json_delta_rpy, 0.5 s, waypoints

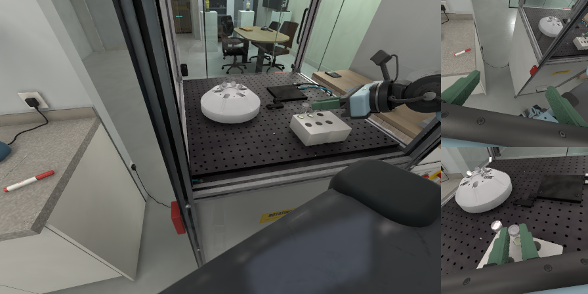R 371 -503 1185, 85 19 -49, 22 -97 0, 18. L 196 310 1459, 61 -47 -63, -61 -79 -1, 110. Base. Head -29 42. Camera 111 -40 1431, 65 -35 -67, -48 -88 0

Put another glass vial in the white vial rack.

{"right": {"position": {"x": -0.1, "y": 0.0, "z": 0.0}, "grip": 0.30}, "left": {"position": {"x": 0.0, "y": -0.2, "z": 0.2}}, "base": {"forward": 0.0, "left": 0.1, "turn_left": 0.0}}
